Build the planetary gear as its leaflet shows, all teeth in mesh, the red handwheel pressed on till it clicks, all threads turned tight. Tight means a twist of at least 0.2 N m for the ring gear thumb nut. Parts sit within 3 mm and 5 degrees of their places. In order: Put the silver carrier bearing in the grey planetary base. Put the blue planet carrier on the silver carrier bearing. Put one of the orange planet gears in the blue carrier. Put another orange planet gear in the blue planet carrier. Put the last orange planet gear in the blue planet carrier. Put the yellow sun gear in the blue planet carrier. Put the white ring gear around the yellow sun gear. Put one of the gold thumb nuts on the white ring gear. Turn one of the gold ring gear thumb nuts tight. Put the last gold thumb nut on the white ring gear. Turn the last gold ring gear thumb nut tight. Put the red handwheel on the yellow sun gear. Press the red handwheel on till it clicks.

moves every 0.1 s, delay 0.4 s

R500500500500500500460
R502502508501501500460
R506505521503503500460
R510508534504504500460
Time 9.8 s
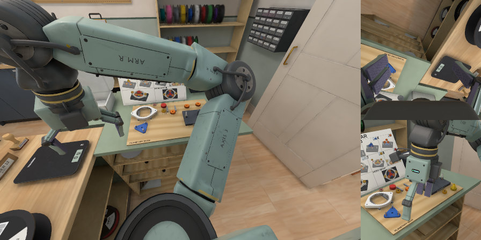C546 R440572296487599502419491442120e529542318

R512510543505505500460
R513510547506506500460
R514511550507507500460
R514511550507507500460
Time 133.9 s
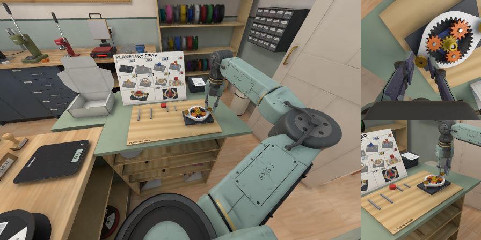C546 R539607377500600500404500527031e567559293

R500501500500448500500
R500501500500448500500
R500500500500449500500e500499500
R500500499500448500500e500494498
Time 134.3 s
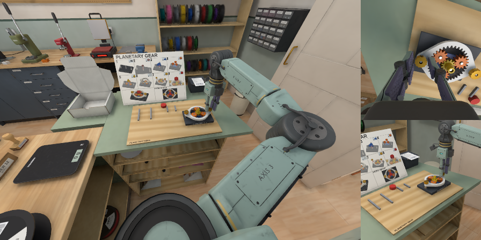C546 R538607377500600500414500450031e568562293

R500500499500448500500
R500500500500449500500
R500500501500448500500
R500500500500452500500
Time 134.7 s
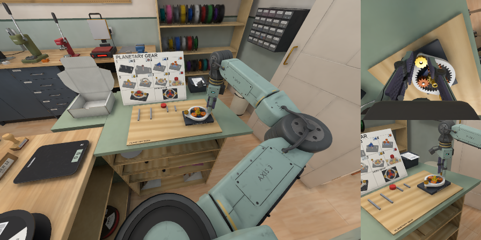C546 R538608377500600500476500403031e568564294

R500500500500470500500
R500500500
R500500500500499500500
R500500500500500500490
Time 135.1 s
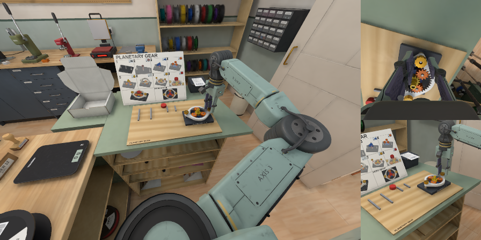C546 R538608377500600500551500414031e568564294

hold
hold
hold
hold
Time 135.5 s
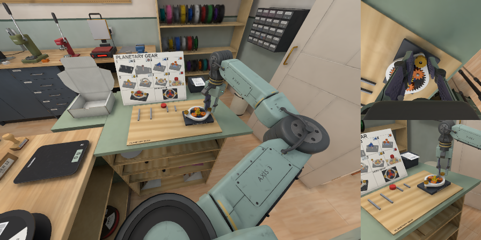C546 R538608377500600500565500424031e568565294

R500500500500500500493
R500500500500500500504
hold
hold
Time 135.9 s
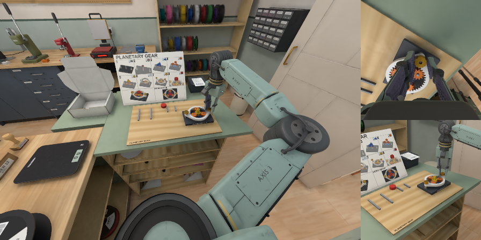C546 R538608377500600500565500424025e568565294

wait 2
R500500500500522500500e498483496
R500500500500544500500
R500500500500552500500
R500500500500552500500
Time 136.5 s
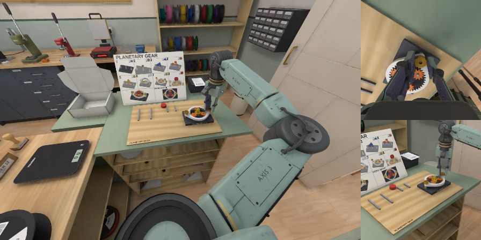C546 R538608377500600500565500424025e568565294

R500500500500552500500
R500500500500551500500
R500500500500552500500e499495499
R500500500500552500500
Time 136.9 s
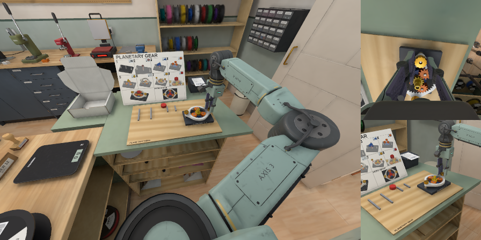C546 R539608377500600500519500402024e568559293

R500500500500551500500
R500500500500552500500
R500500500500552500500
R500500500500553500500
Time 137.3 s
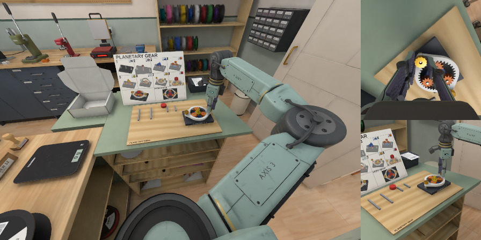C546 R538608377500600500443500418024e567556292

R500500500500552500500
R500500500500551500500e499496500
R500500500500552500500
R500500500500552500500e501504501
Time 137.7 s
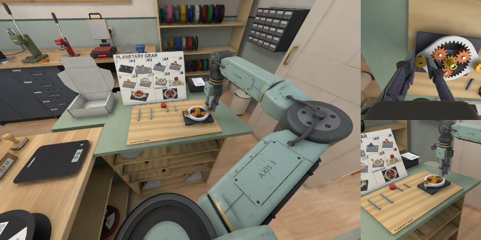C546 R538608377500600500401500483024e566553291

R500500500500552500500
R500500500500553500500e499498500
R500500500500551500500e502505500
R500500500500552500500
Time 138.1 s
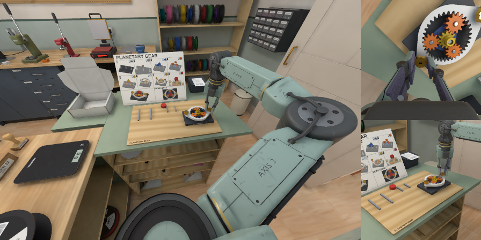C546 R538608377500600500419500559024e565550291

R500500500500553501500
R500500500500553500500e497492498
R500500500500552500500
R500500500500548500510
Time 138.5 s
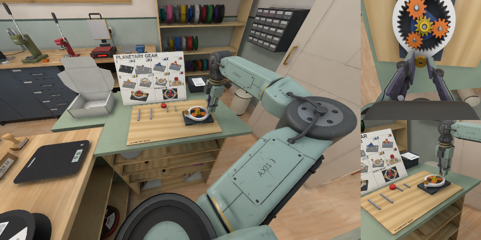C546 R538608377500600500484500599024e565551291

R500500500500530500506
hold
hold
R500499500500496500500
